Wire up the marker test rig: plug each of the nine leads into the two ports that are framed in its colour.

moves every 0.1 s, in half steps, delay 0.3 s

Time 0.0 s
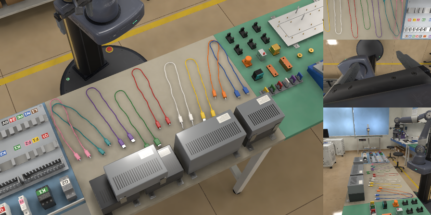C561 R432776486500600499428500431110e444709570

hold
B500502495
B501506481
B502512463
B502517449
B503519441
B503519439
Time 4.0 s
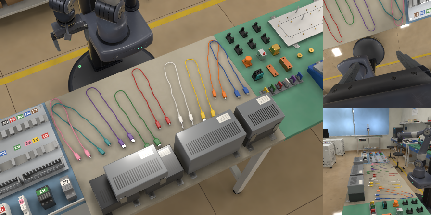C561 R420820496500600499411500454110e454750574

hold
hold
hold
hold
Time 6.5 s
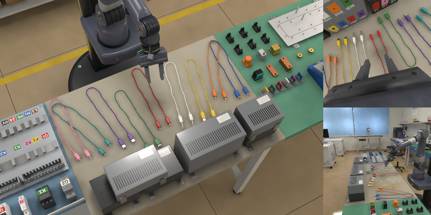C561 R506840467514587453405499470044e455755559

R597518463484506496500
R598518466490504498500
R594522464
R581538459
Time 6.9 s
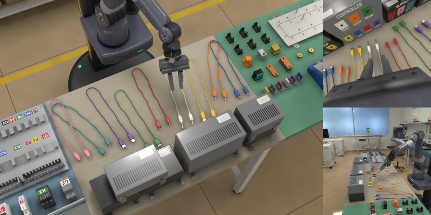C561 R528845460516579441403500474026e467758548

R561552456
R535554462499498497500
R518546468
R506524483
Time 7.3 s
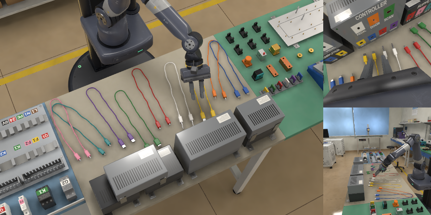C561 R549851452515577438403499476026e483766537

hold
hold
hold
hold
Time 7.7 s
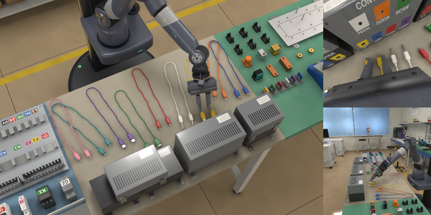C561 R554861445516577438403500475026e490772530

hold
R495498502
hold
hold
hold
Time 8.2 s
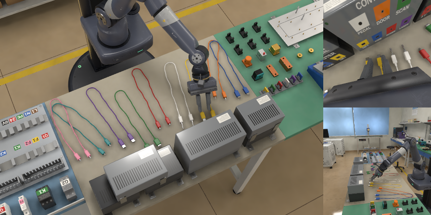C561 R554861445516576438403500475026e490772530

R500522496500502500500
R499548491500504500500
R500554494
R498540499
R497522501
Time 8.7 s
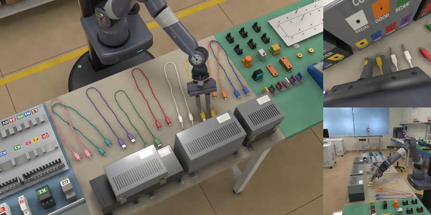C561 R554864445515577437403500476026e491773530

hold
hold
R497498501501500498474
hold
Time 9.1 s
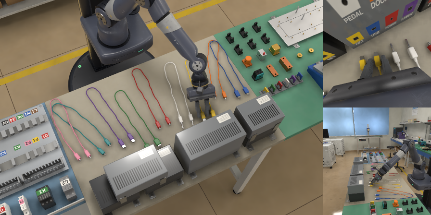C561 R554872444515577437403500477026e494776527

hold
hold
hold
hold
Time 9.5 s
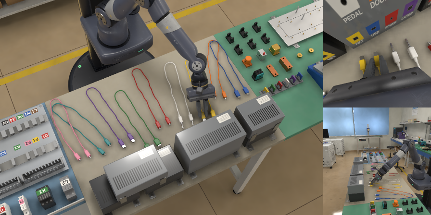C561 R554872444515577438403501477015e494776527

R500476500500494500500
R505456498500486500500
R523456489500476500500
R540470478500470500500
R543486471500476500500
R534494472500484500500
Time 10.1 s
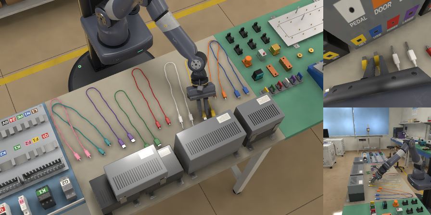C561 R555867444518577438404500472015e492774528

R517496483
R502496494
hold
hold
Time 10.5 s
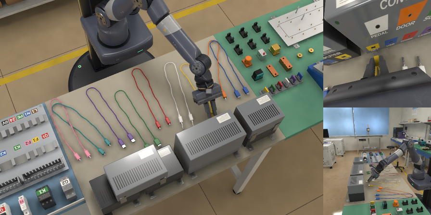C561 R563864439528577443410500456015e493777524

R501498498
R502498494
R503500492
R501500492
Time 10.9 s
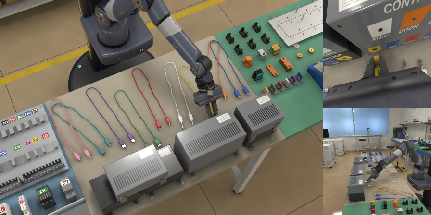C561 R564863438529577443411500455015e494777524

R500498494
R502496494
R502496494
R502498494
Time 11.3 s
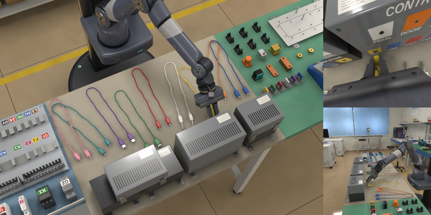C561 R565864436529577443411500455015e494779522

hold
hold
R504498489
R507498481
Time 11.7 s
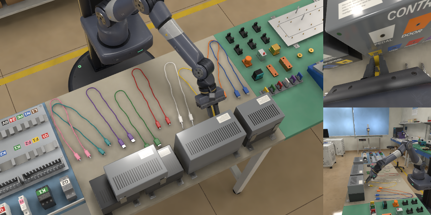C561 R566863435528577443411500455015e495779522

R511498476
R512498474
R511498476
R506498483
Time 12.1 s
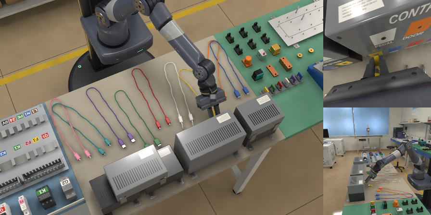C561 R566863434528578444411500455015e495780521

R503498492
R497498503495500496500
R496498505
hold
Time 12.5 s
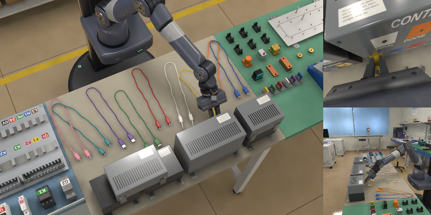C561 R567863433528578444411500455015e496782520

hold
R497496503500500500511
hold
hold
